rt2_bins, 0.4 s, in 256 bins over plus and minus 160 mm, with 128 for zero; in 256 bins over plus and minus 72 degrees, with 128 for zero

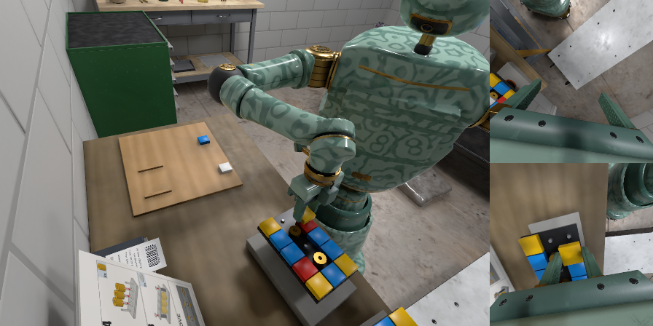R 465 -136 145, 0 0 -100, -84 55 0, 37. L 506 356 257, 0 0 -100, 0 100 0, 110. Base. Camera 882 -148 625, -70 -25 -67, -40 91 7

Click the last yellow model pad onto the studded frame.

0 117 112 119 128 128 128 252 128 128 128 128 128 128 0 128 128 128
